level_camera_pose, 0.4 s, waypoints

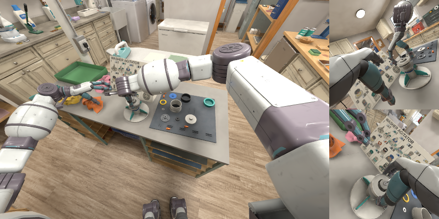R -221 567 516, -1 100 0, -11 0 99, 84, tips 22 6 153, 34 112 154, 9 111 154. L -413 527 527, 52 80 28, -70 60 -39, 119, tips 21 14 152, 30 -130 154, 6 -130 154. Base. Head -6 52. Camera 702, 0 79 61, 100 0 0
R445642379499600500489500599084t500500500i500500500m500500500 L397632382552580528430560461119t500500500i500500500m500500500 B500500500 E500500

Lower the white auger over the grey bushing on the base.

R445642379499600500489500599099t500490500i500508500m500509500
